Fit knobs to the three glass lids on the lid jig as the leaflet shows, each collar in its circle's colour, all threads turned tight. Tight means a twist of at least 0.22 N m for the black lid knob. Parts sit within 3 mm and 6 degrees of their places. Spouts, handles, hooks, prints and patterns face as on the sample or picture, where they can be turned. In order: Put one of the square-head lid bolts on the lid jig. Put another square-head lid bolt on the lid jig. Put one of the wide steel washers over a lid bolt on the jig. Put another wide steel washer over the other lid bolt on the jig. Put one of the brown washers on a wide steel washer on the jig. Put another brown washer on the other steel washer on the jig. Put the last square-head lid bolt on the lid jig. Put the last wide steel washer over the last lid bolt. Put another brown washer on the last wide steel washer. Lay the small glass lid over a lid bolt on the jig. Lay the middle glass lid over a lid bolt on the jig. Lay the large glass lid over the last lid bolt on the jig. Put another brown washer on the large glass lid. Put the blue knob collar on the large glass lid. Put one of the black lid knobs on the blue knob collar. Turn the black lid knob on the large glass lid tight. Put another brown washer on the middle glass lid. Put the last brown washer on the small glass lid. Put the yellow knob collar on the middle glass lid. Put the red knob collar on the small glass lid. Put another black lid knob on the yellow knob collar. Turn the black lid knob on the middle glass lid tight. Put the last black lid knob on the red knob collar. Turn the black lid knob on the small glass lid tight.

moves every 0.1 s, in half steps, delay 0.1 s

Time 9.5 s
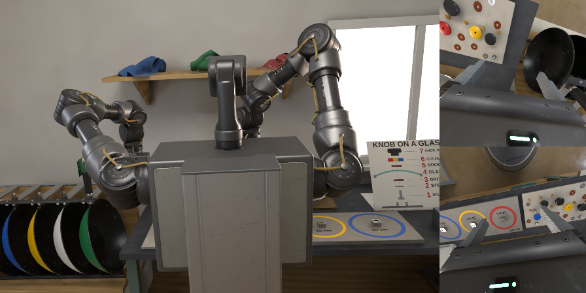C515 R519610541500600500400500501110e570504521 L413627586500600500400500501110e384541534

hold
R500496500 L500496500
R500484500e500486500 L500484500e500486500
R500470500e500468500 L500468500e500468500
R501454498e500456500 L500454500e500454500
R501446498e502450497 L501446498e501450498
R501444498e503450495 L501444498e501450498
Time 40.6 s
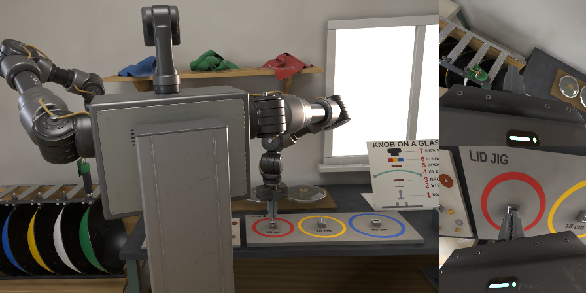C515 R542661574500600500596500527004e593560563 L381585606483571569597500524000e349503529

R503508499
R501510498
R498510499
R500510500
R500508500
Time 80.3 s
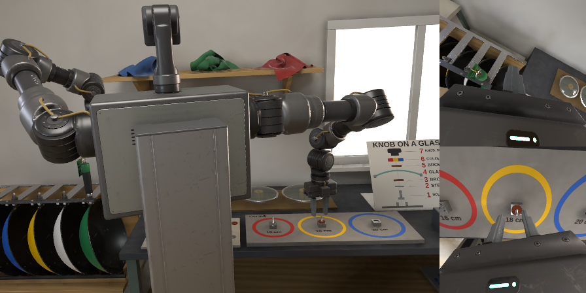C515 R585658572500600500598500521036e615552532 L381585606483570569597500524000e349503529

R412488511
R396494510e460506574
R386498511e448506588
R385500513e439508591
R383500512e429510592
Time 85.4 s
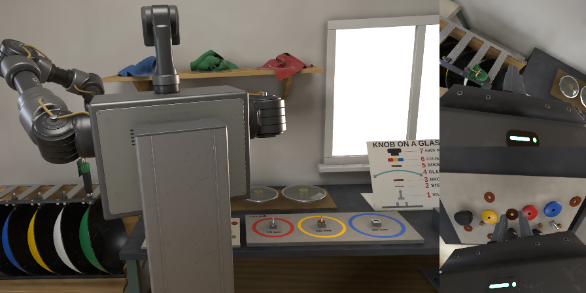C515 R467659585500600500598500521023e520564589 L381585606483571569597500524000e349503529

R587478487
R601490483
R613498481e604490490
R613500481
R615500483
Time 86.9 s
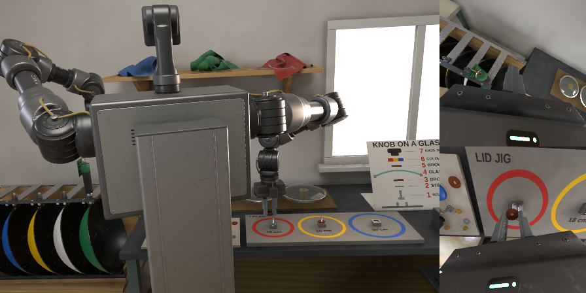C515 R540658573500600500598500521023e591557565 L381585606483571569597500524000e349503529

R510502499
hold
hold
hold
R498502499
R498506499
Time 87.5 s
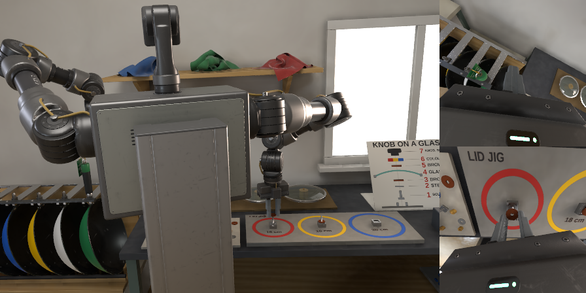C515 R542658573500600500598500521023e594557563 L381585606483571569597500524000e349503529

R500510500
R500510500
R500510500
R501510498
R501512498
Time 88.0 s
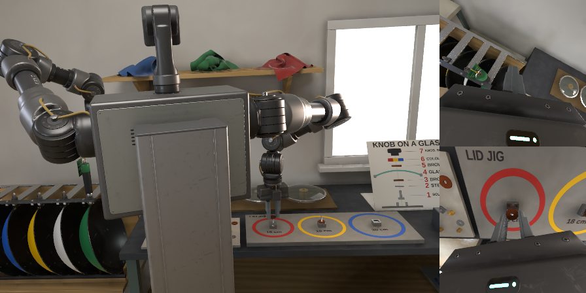C515 R542660573500600500598500521023e593558563 L381585606483571569597500524000e349503529

R500512500
R499512502
R500510500
R500510500
R500510500
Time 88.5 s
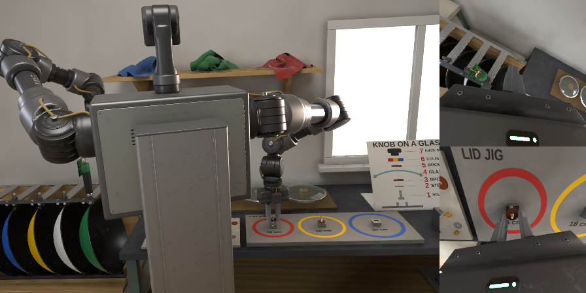C515 R542663573500600500598500521023e593560564 L381585606483571569597500524000e349503529

R498512499
R498510499
R500508500
R500504500
hold
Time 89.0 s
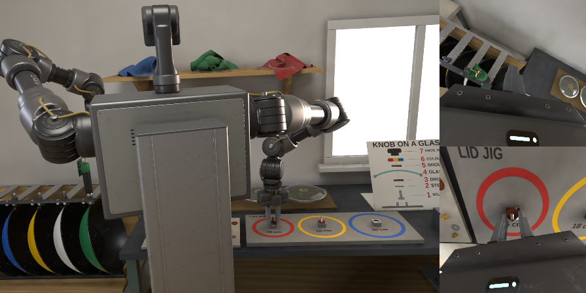C515 R542666573500600500598500521023e592562564 L381585606483571569597500524000e349503529

hold
R501500498500500500511
hold
hold
hold
hold
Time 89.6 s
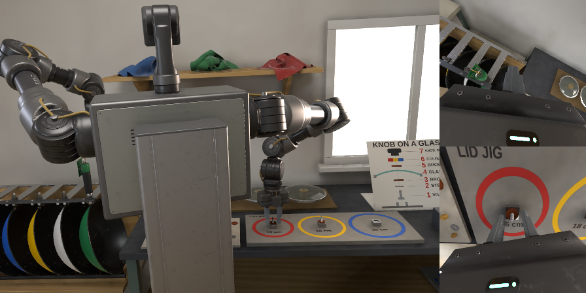C515 R542666573500600500598500521034e592562564 L381585606483571569597500524000e349503529

hold
R500498500
R500492500
R500486500
R500478500
R496470500
R484466500
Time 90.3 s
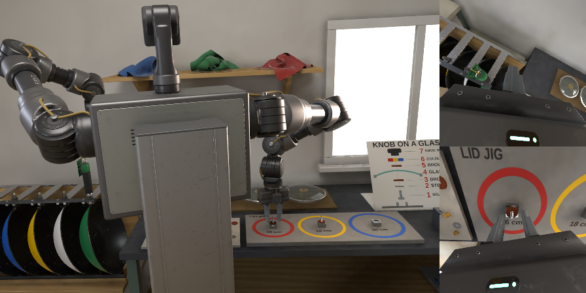C515 R542663573500600500598500521034e593561563 L381585606483571569597500524000e349503529

R468466499
R447472499e458486540
R426480500
R405490499
R389498499
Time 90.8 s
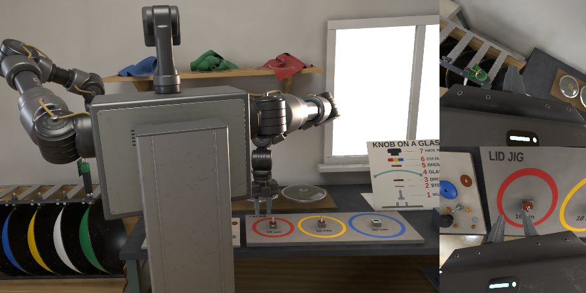C515 R530656573500600500598500521034e586557570 L381585606483570569597500524000e349503529

R383506498
R383512498
R397516497
R415516498e408512529
R438516498e431512517
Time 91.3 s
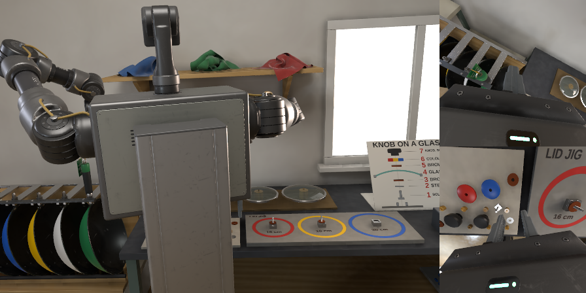C515 R503658572500600500598500521034e558562584 L381585606483571569597500524000e349503529

R456514499
R478510498
hold
R498500499
hold
hold
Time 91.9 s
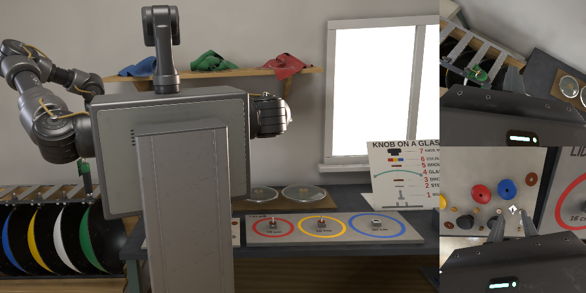C515 R495661572500600500598500521034e547565587 L381585606483571569597500524000e349503529

R500512500500500500493
R500524500
R503530499
R503528499
R500522500
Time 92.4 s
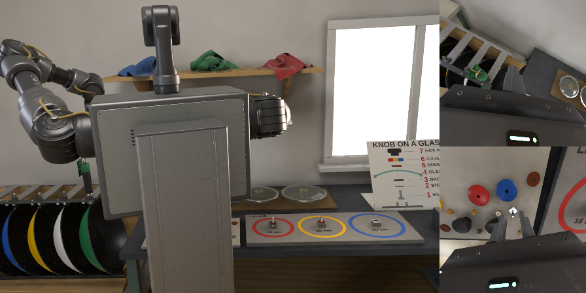C515 R495665572500600500598500521027e547567586 L381585606483571569597500524000e349503529

R500516500
hold
hold
R500500500
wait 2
R500500500500500500472
hold
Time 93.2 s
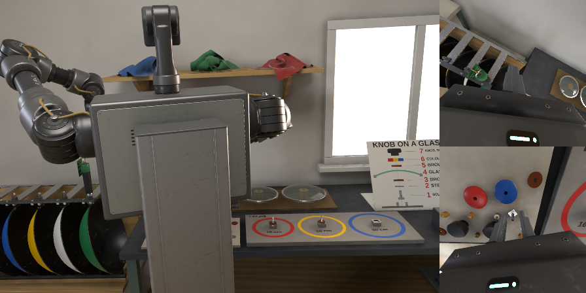C515 R495668572500600500598500521027e547570586 L381585606483571569597500524000e349503529

hold
hold
hold
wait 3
R500488500
R500476500
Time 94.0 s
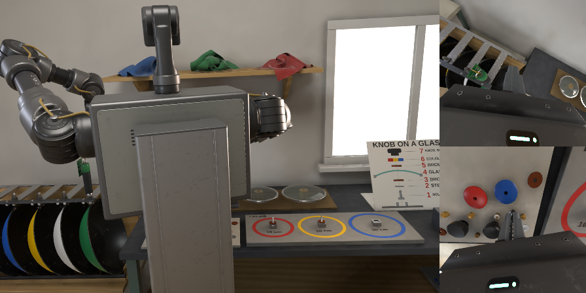C515 R495668572500600500598500521004e547570586 L381585606483571569597500524000e349503529

R500460500
R502452497
R514446499500502500500
R532446498500506500500
R557454499500508500500
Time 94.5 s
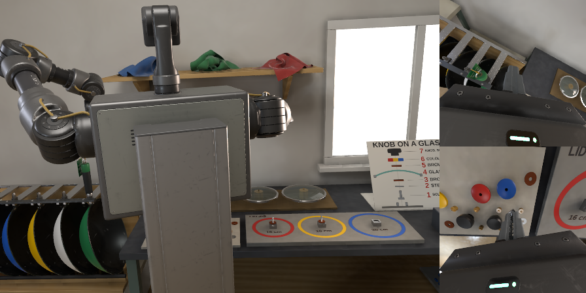C515 R496659572500600500598500521004e549564587 L381585606483571569597500524000e349503529

R575468498500510500500e577464481
R599484498498514499500
R615492499500516500500
R623500497500518500500
R625500498500518500500
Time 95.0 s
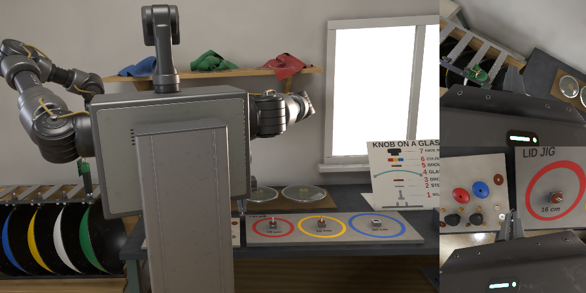C515 R516651572500600500599500511004e570556580 L381585606483571569597500524000e349503529

R623500497500518500500
R620500497500518500500
R623500497501518498500
R624500499501518498500
R625500498500518500500
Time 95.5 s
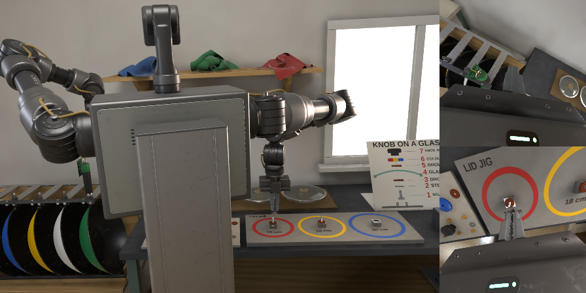C515 R547651571500600500600500495004e599554558 L381585606483571569597500524000e349503529

R622500498500518500500
R620500497500518500500
R622498498501518498500
R620498497501516498500
R623500497499516497500
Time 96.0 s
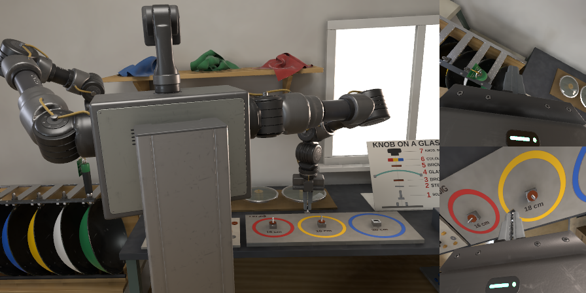C515 R577652571499600500598501480004e615552533 L381585606483571569597500524000e349503529

R622500498500518500500
R622500498500518500500
R624502499500518500500e511500462
R619508499501518498500e506504478
R618518498501518498500e501504494
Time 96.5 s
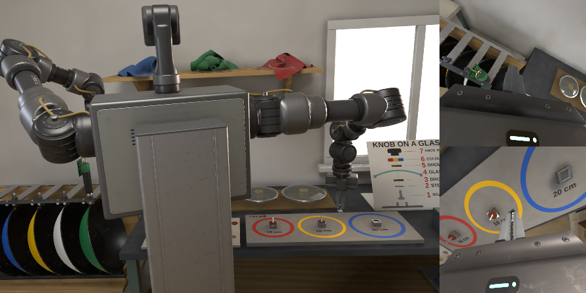C515 R608652570499600500594501466004e619550519 L381585606483570569597500524000e349503529

R611524497501516498500e497504510
R599530498501514498500e495506520
R582528500501512498500
R561526499499508497500
R542522500
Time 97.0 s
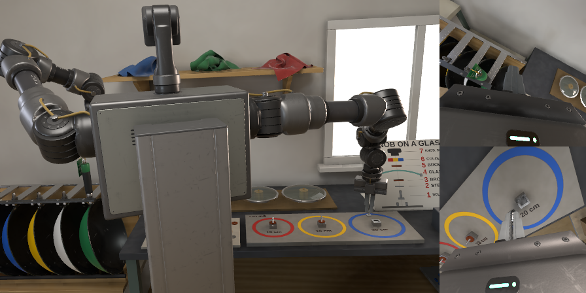C515 R635658569500600500588500453004e618552523 L381585606483571569597500524000e349503529

R522514499500502500500
R507504500
hold
hold
hold
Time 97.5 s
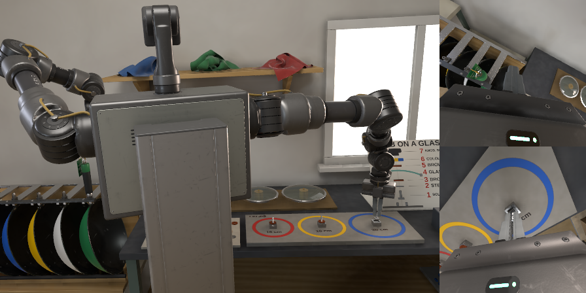C515 R639661569500600500587500451004e618552525 L381585606483571569597500524000e349503529

hold
R500504500
R500508500500502500500
R498510499
R498510499
R500510500
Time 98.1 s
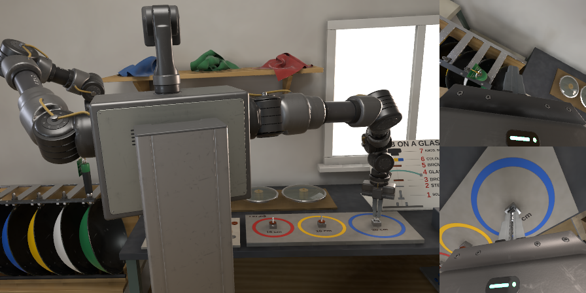C515 R639662569500600500587500451004e617553526 L381585606483571569597500524000e349503529

R500508500
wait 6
R497500501
hold
hold
R497498501500500500529
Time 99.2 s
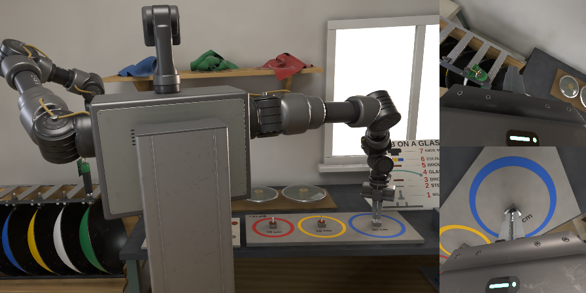C515 R639664569500600500587500451004e617553527 L381585606483571569597500524000e349503529

hold
hold
hold
hold
hold
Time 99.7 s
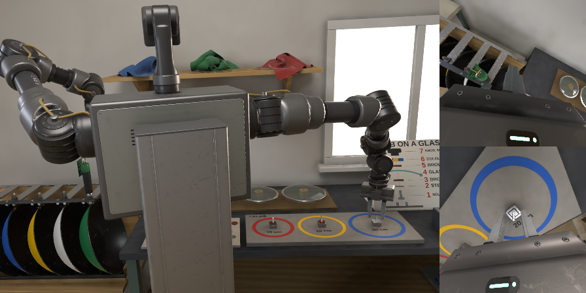C515 R639663569500600500587500451033e617553527 L381585606483571569597500524000e349503529

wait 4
R500498500
R500494500
R500486500
R498478499
R492474498
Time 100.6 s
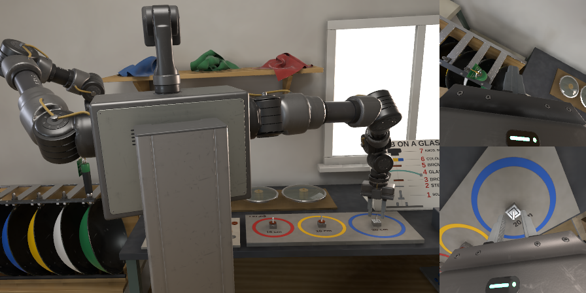C515 R639661569500600500587500451033e618552525 L381585606483571569597500524000e349503529

R480474498
R462476498
R445480495
R424486494
R404494494500502500500
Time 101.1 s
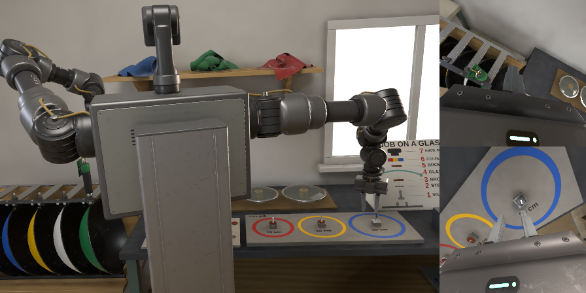C515 R630656569500600500587500451033e619551520 L381585606483571569597500524000e349503529

R390498493
R386500492
R383500493499502502500
R385500494
R384500491
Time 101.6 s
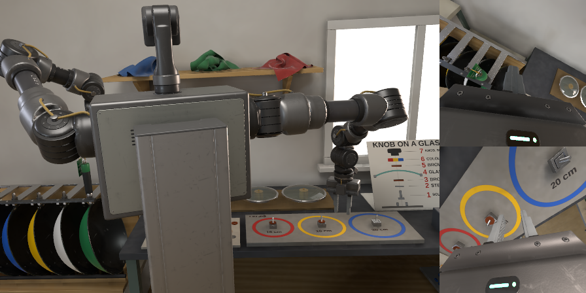C515 R603656567501600500586500449033e619550520 L381585606483571569597500524000e349503529

R384500491
R381500492499502502500
R383500493
R383500493500502500500e466510580
R383500493
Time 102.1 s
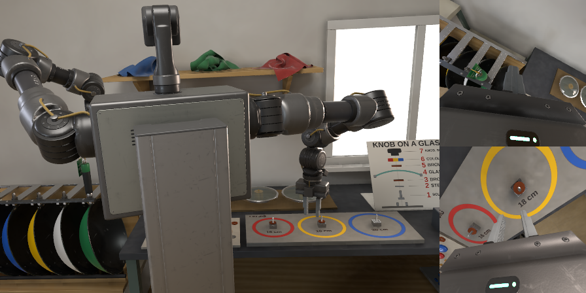C515 R574656565500600500586500448033e615553532 L381585606483571569597500524000e349503529

R383498493500502500500
R382500490
R383500493499502502500
R383500493e411516603
R383500493
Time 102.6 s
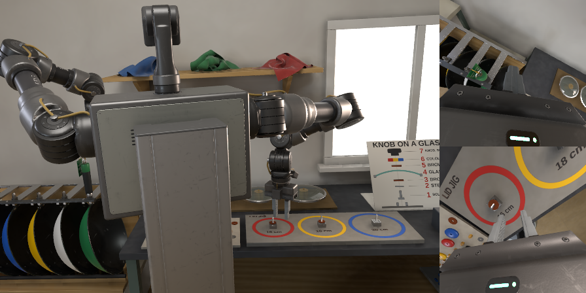C515 R546656564500600500585500447033e601557555 L381585606483571569597500524000e349503529

R383500493500502500500
R386504492
R386510492500502500500
R396516491
R408516494
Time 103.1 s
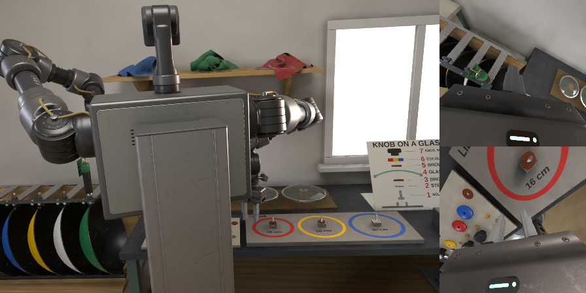C515 R517657562500600500584500446033e573562578 L381585606483571569597500524000e349503529

R429516495500502500500
R449514495e438512519
R469512498
R487506499
hold
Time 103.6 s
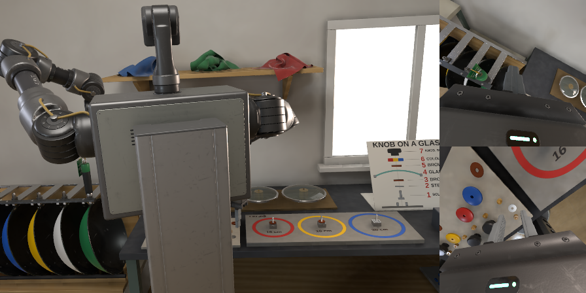C515 R503661561501600500584500445033e553567585 L381585606483571569597500524000e349503529

hold
hold
hold
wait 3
R503518499
R503538499
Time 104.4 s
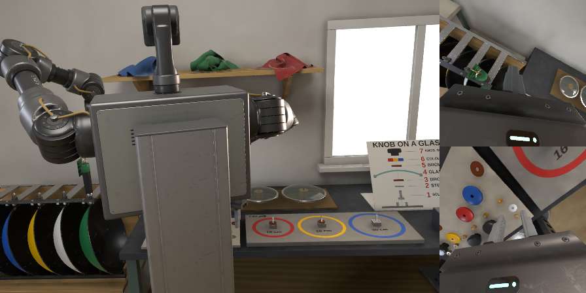C515 R503661561500600500584500446033e553567585 L381585606483571569597500524000e349503529

R503552499
R500550500
R500538500
R500524500
hold
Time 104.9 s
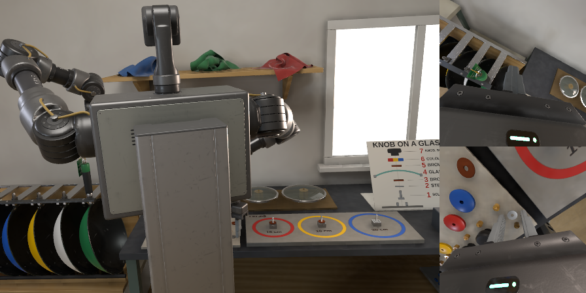C515 R503671561501600500584499446033e553575583 L381585606483571569597500524000e349503529

R500504500
hold
hold
R500502500500500500484
hold
hold
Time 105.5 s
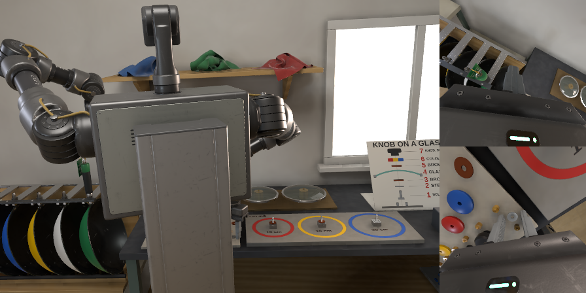C515 R503672561500600500584500445033e554576582 L381585606483571569597500524000e349503529

hold
hold
R500502500
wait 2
R500492500
R500478500
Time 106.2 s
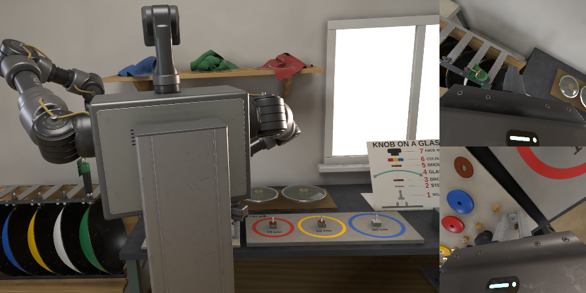C515 R503672561500600500584500445020e554576582 L381585606483571569597500524000e349503529

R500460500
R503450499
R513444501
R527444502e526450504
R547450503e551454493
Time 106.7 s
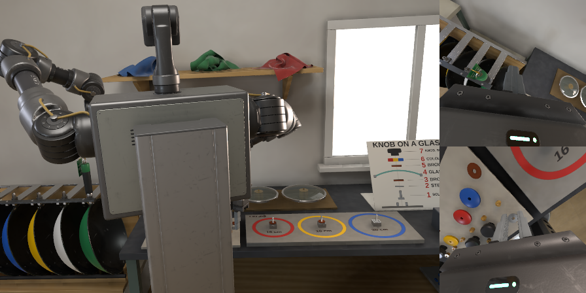C515 R505661561500600500584500446020e555570584 L381585606483571569597500524000e349503529

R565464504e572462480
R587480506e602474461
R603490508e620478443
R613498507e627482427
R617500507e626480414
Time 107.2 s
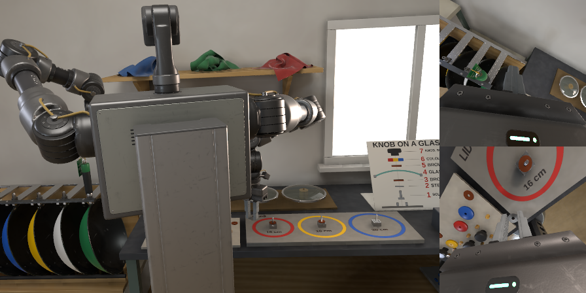C515 R524655563500600500584500445019e575561577 L381585606483571569597500524000e349503529

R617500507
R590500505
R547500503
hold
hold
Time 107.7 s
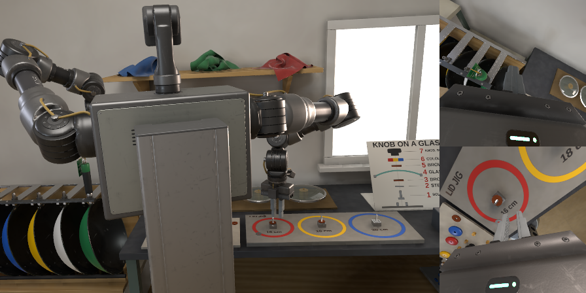C515 R545655564500600500584500445017e598557558 L381585606483570569597500524000e349503529

R487502499500500500516
R474506496
R456510495
R445512495
R437514497
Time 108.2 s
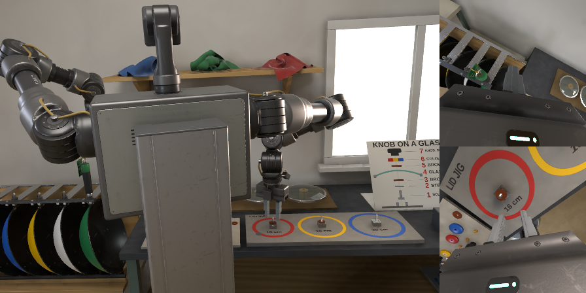C515 R539656563500600500584500445033e595559562 L381585606483570569597500524000e349503529

R438514495
R448512494
R463508496
R480504498
R494502499
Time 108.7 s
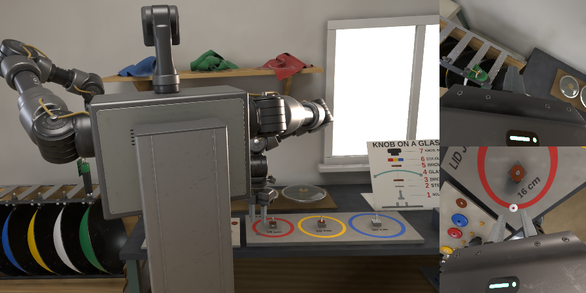C515 R526659563500600500584500445033e581564572 L381585606483571569597500524000e349503529

hold
hold
R505518499
R508538498
R507550497e499526495
R503548499
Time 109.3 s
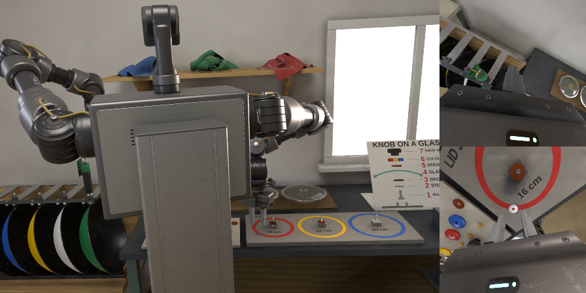C515 R527663562500600500584500445033e581566572 L381585606483571569597500524000e349503529

R500538500
R500524500
R500510500
R500504500
hold
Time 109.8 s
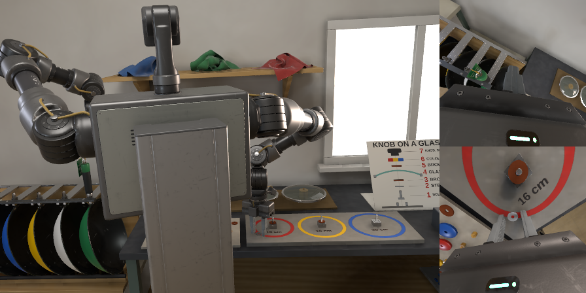C515 R527671562500600500584500445033e580571571 L381585606483571569597500524000e349503529

hold
hold
R500502500500500500487
hold
hold
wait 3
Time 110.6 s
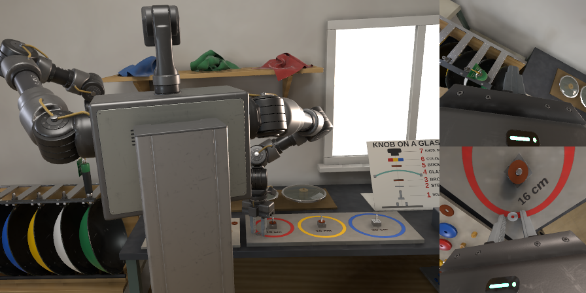C515 R527671562500600500584500445024e580571572 L381585606483571569597500524000e349503529

hold
hold
R500502500500500500497
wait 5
R500500500
hold
hold
hold
R500500500500500500505
hold
hold
hold
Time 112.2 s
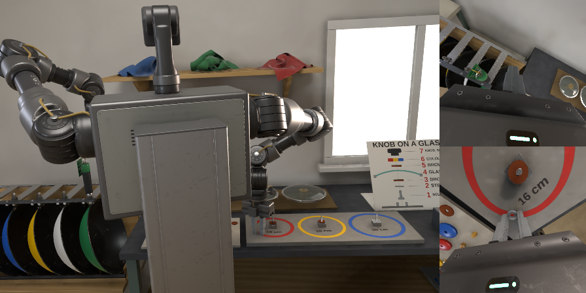C515 R527671562500600500584500445024e580571572 L381585606483571569597500524000e349503529

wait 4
R502500501
R502500504
R504500505
hold
R502502501
hold
